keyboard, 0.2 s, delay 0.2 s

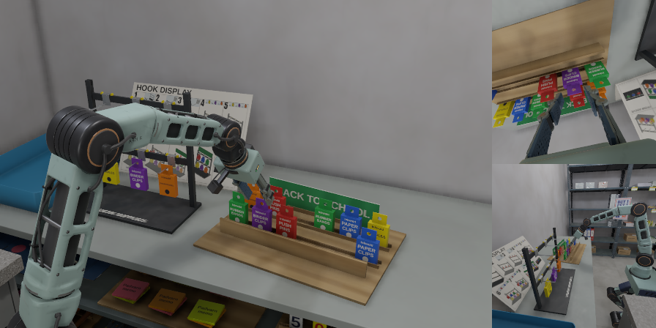R 24 652 1191, 29 81 50, -86 0 50, 52. Base. Camera 780, 0 43 90, 100 1 0

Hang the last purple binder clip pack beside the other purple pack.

> d3 f6 w5
